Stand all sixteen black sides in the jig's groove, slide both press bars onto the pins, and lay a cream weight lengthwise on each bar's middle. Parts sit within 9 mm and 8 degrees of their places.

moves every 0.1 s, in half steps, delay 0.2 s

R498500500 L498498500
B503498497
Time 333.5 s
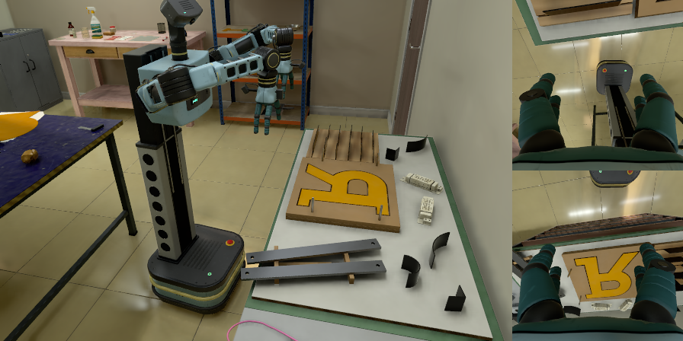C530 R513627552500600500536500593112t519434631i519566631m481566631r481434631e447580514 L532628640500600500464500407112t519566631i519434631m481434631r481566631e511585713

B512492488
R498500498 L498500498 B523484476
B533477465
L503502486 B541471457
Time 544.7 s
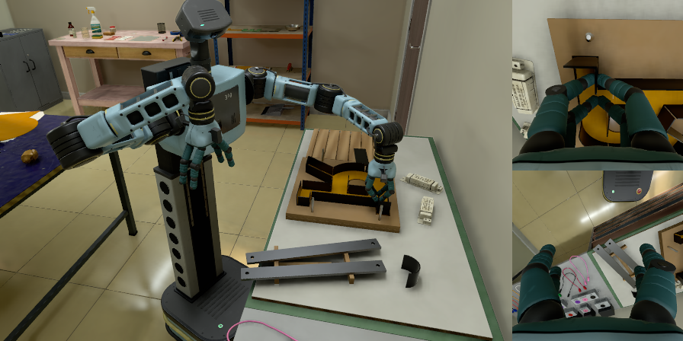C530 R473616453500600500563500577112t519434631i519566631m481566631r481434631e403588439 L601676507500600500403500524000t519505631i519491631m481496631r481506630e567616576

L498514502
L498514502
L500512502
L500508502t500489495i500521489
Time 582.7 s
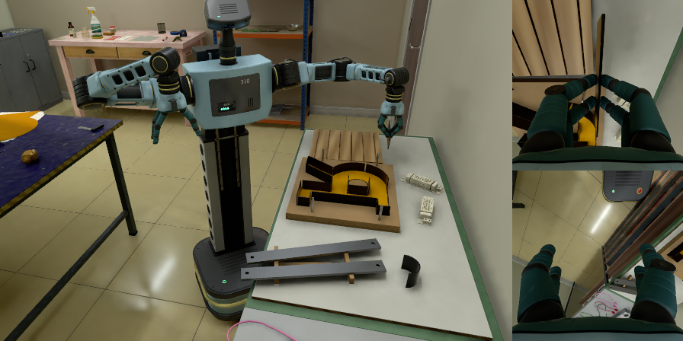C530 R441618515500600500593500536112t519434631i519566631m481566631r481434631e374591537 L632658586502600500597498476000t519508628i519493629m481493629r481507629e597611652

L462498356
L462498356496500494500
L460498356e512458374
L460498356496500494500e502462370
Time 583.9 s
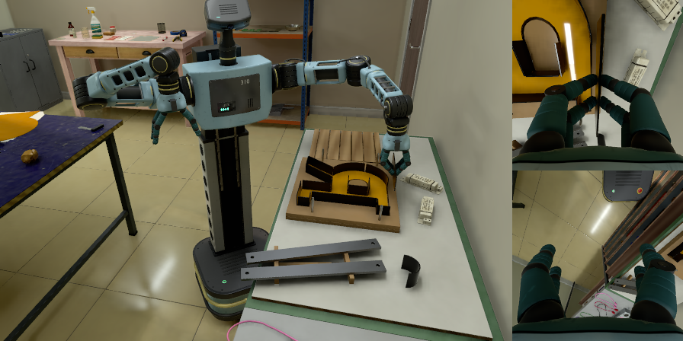C530 R441618515500600500593500536112t519434631i519566631m481566631r481434631e374591537 L615662518510600499597490478000t519508628i519493629m481493629r481507629e596599593

L498570494
L500556502
L500536502
L500518502
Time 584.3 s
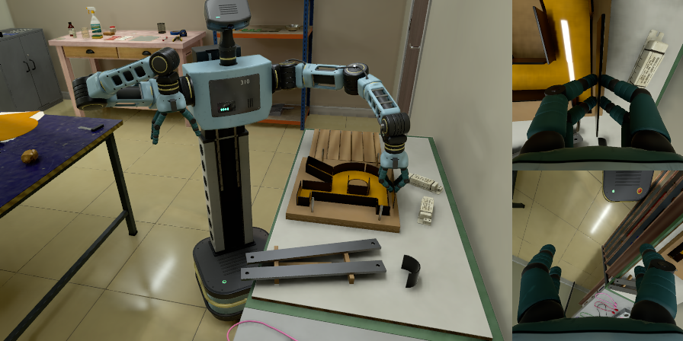C530 R441618515500600500593500536112t519434631i519566631m481566631r481434631e373591537 L614673513511599498597489478000t519508628i519493629m481493629r481507629e594604588

L500508502
hold
hold
hold
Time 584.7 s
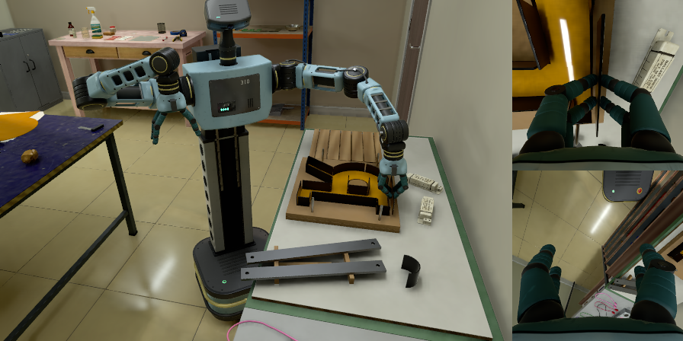C530 R441618515500600500593500536112t519434631i519566631m481566631r481434631e374591537 L614677513511599498597489478000t519508628i519493629m481493629r481507629e594605588

hold
L496500506500500502500
L494502510502500504500
L491504512
L493504512502498504500
L496506510t500497499
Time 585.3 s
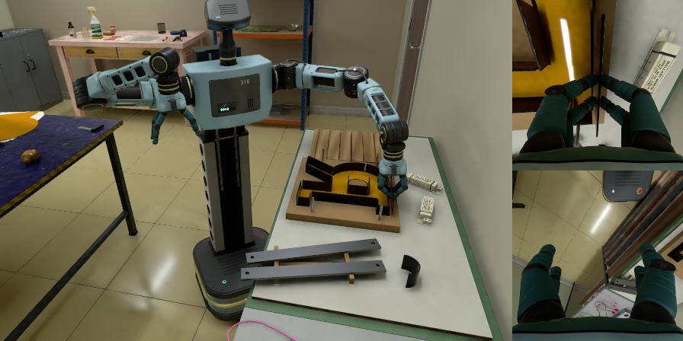C530 R441618515500600500593500536112t519434631i519566631m481566631r481434631e374591537 L614677514510600498597490478000t519508628i519493629m481493629r481507629e594605589

L498510506
L498512504500500502500i500511494
L498514502t500496499
L498514502m500514492
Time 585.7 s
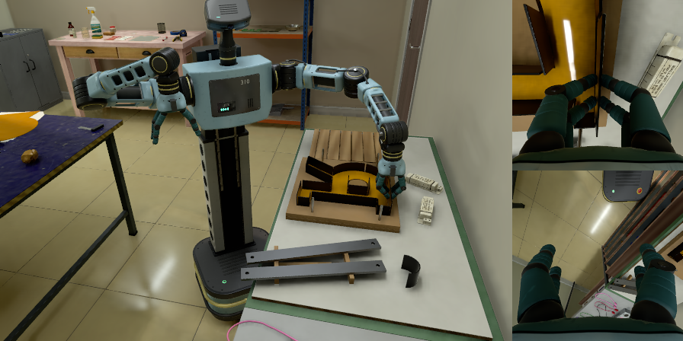C530 R441618515500600500593500536112t519434631i519566631m481566631r481434631e374591537 L613679515508600499597492478000t519508628i519494629m481493629r481507629e594606589

L498514504
L500514504
L500514502
L500510502
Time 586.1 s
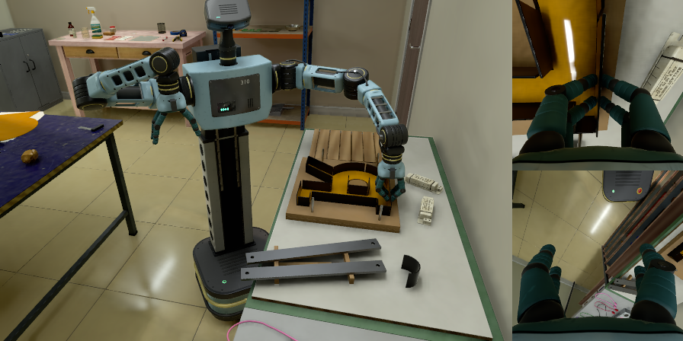C530 R441618515500600500593500536112t519434631i519566631m481566631r481434631e374591537 L613681515508600499597492478000t519508628i519493629m481493629r481507629e594607589

hold
hold
Li500510495
Lt500498500i500505498m500507497r500494498
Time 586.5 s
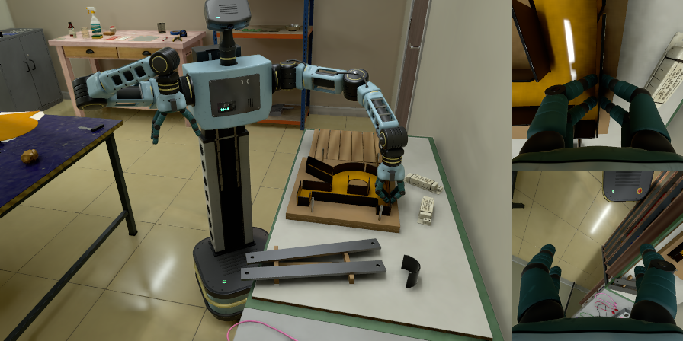C530 R441618515500600500593500536112t519434631i519566631m481566631r481434631e374591537 L613683515508600499597492478000t519508629i519494629m481493629r481507629e594607589

Lt500501500i500499500m500499500r500501500
Lt500502500i500498500m500498500r500502500
Lt500504500i500496500m500496500r500504500
Lt500504500r500504500
Lt500502500i500497500r500503500
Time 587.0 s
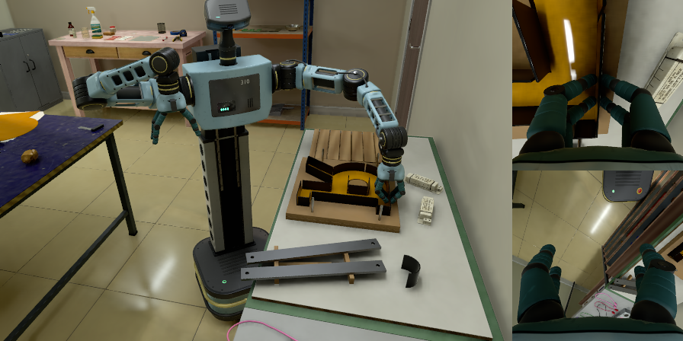C530 R441618515500600500593500536112t519434631i519566631m481566631r481434631e374591537 L613683515508600499597492478003t519511629i519491629m481490629r481509629e594607589

Lt500503501i500495501m500496501r500505501
Lt500503501i500494501m500495501r500505501
L498494502t500506502i500492502m500493502r500507502
L500488502i500494501m500494501r500506501
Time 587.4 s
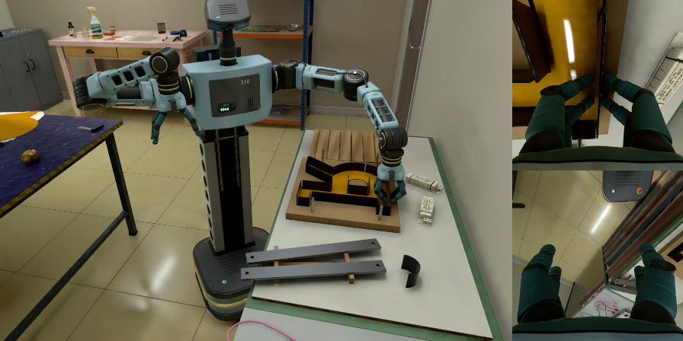C530 R441618515500600500593500536112t519434631i519566631m481566631r481434631e374591537 L613683515508600499597492478012t519514630i519486630m481486630r481514630e594607589

L500478502t500504501
L500468502
L498454502i500499500
L498440502
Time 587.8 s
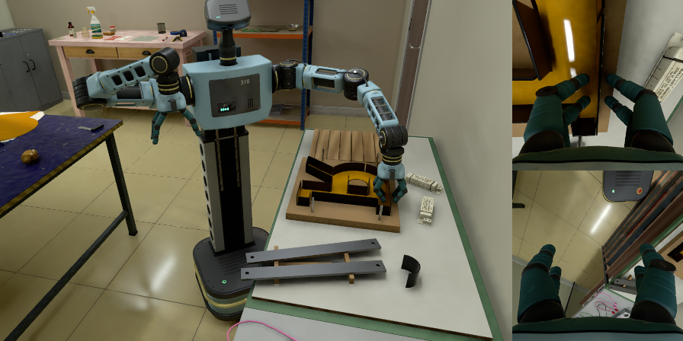C530 R441618515500600500593500536112t519434631i519566631m481566631r481434631e374591537 L613680515508600499597492478022t519519631i519481631m481481631r481519631e594606589

L498430502
L498424502500500502500
L500432502502500506500
L500446502504500510500
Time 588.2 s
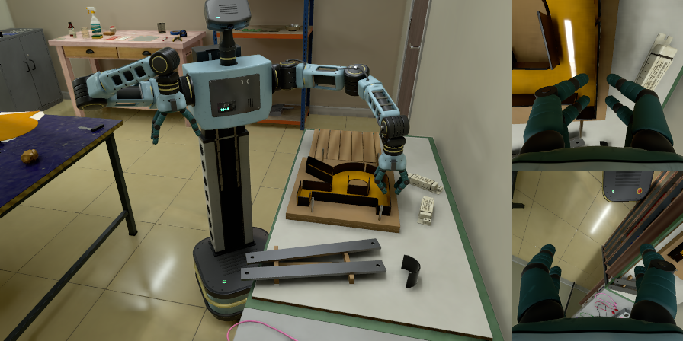C530 R441618515500600500593500536112t519434631i519566631m481566631r481434631e374591537 L613670515508600498597492478023t519520631i519480631m481480631r481520631e595602591

L500464502503500512500
L500480502502500510500
L500490502
L500496502500500504500
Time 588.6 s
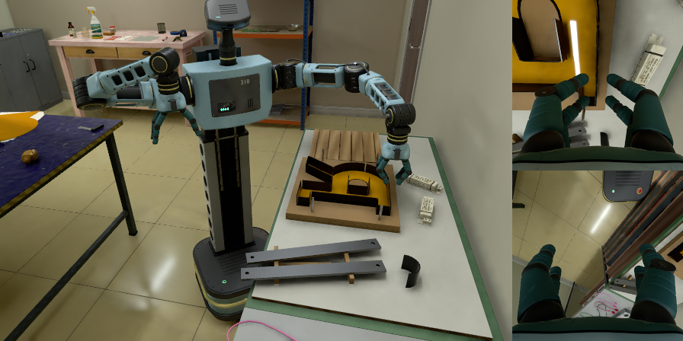C530 R441618515500600500593500536112t519434631i519566631m481566631r481434631e374591537 L613663515502600500598498478023t519520631i519480631m481480631r481520631e594601590

hold
hold
hold
B501500500
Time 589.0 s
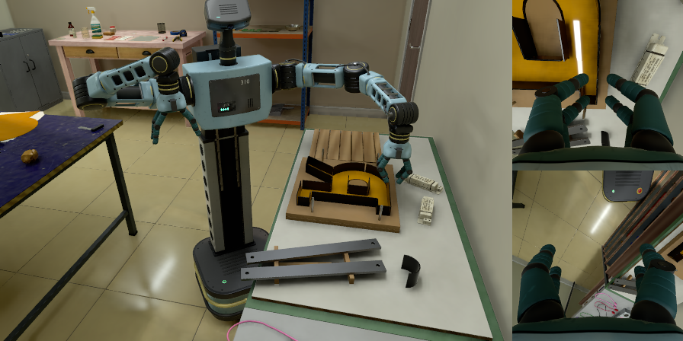C530 R441618515500600500593500536112t519434631i519566631m481566631r481434631e374591537 L613663515500600500598500478023t519520631i519480631m481480631r481520631e594601589

B504497500
B511491501
B519485502
B526480503
B533475503
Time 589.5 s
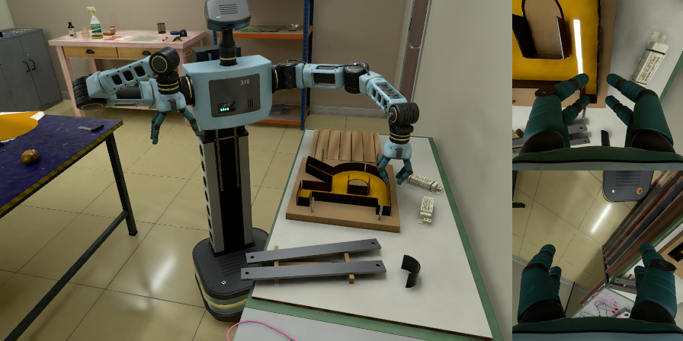C530 R441618512500600500593500537112t519434631i519566631m481566631r481434631e372591531 L613663513500600500598500478023t519520631i519480631m481480631r481520631e592601584

B539470504
B544467505
B548464505
B551461505
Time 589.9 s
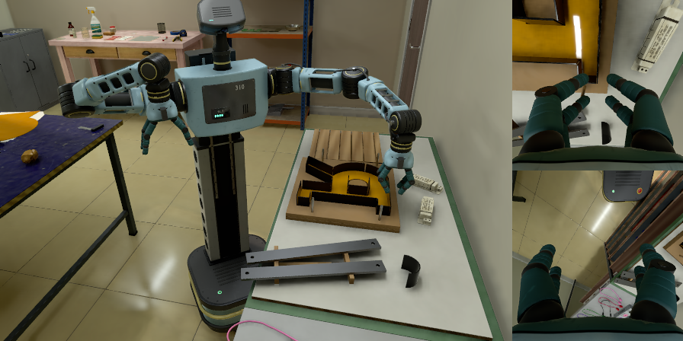C530 R437618493500600500593500538112t519434631i519566631m481566631r481434631e368591510 L608663495500600500598500479023t519520631i519480631m481480631r481520631e587601566

B553459506
B555458506
B556457506
B555458505
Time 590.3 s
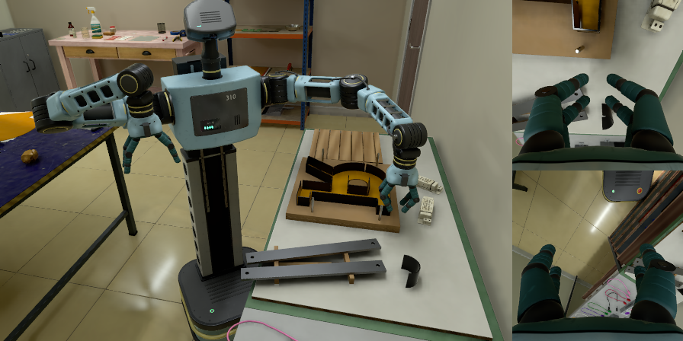C530 R431618465500600500592500539112t519434631i519566631m481566631r481434631e362591481 L603663470500600500598500481023t519520631i519480631m481480631r481520631e580601540

B552460505
B549462505
B546465505
B542469505
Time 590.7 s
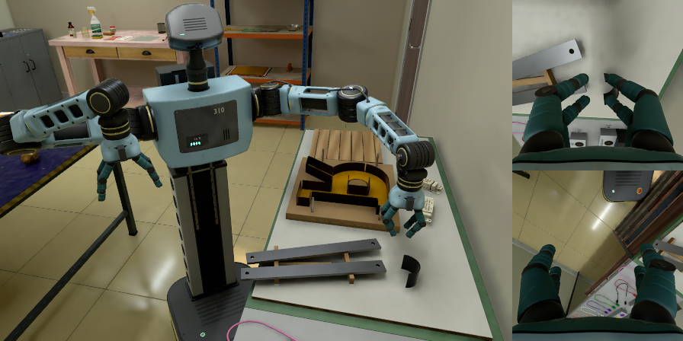C530 R425618435500600500591500541112t519434631i519566631m481566631r481434631e356591452 L597663443500600500598500483023t519520631i519480631m481480631r481520631e574601515

B536473504
B529477503
B522483502
B515488501
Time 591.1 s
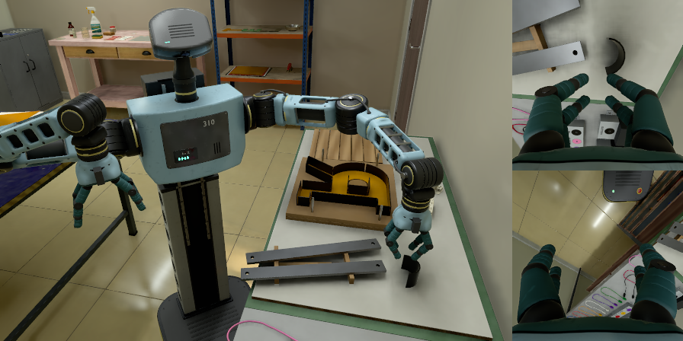C530 R422618414500600500591500542112t519434631i519566631m481566631r481434631e352591431 L593663424500600500599500484023t519520631i519480631m481480631r481520631e570601497

B508494501
hold
hold
hold
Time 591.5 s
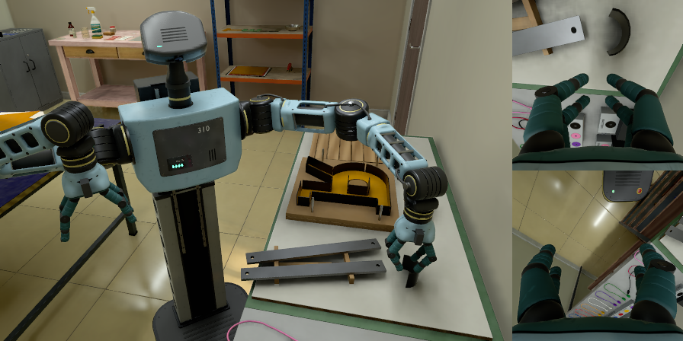C530 R420618407500600500591500542112t519434631i519566631m481566631r481434631e352591425 L592663418500600500599500484023t519520631i519480631m481480631r481520631e569601492

hold
hold
hold
hold
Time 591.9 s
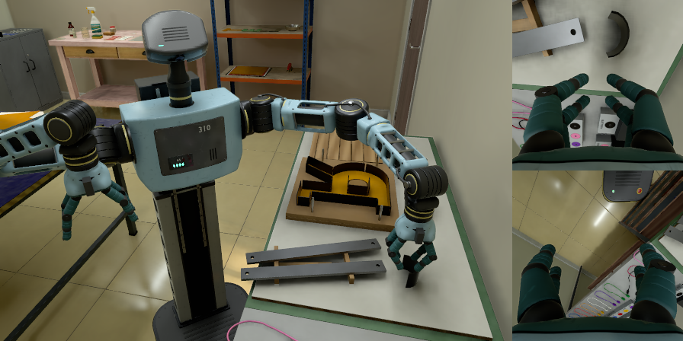C530 R421618408500600500591500542112t519434631i519566631m481566631r481434631e352591425 L592663419500600500599500484023t519520631i519480631m481480631r481520631e569601491

hold
L502498508t500501500i500499500m500499500r500501500
L505500514
L511500525
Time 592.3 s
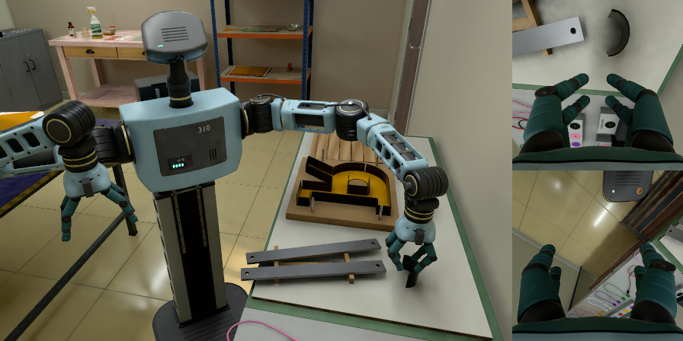C530 R421618408500600500591500542112t519434631i519566631m481566631r481434631e352591425 L592663419500600500599500484023t519520631i519480631m481480631r481520631e569601492

L515500533
L514502535
L513504529
L509504520
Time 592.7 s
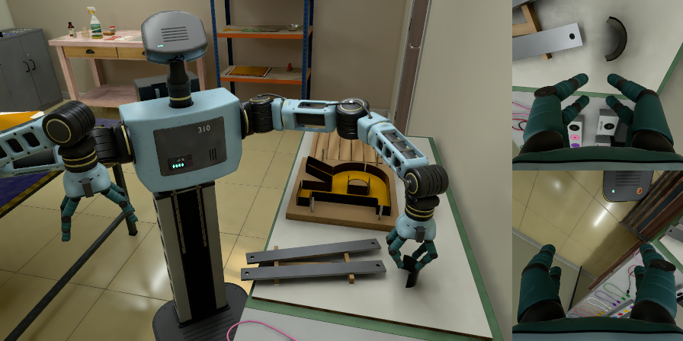C530 R421618407500600500591500542112t519434631i519566631m481566631r481434631e352591425 L594663422500600500599500484025t519521631i519479631m481480631r481521631e570601496

L505504512
hold
hold
hold
